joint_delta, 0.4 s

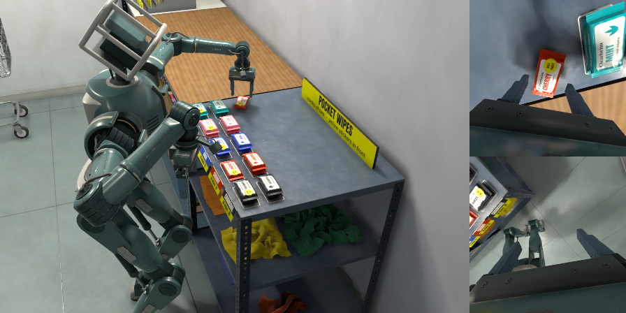R joints 141 82 -105 127 -61 113 -124, 279 -333 249, -1 0 -100, -9 -100 0, 110. L joints 93 85 -97 86 -89 86 -98, 397 548 55, 0 -1 -100, -99 15 0, 73. Torso joints 359. Base. Camera 451 -1346 1065, -4 81 -58, 100 5 1

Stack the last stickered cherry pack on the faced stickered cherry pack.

L494496498492500491494500 B500500500
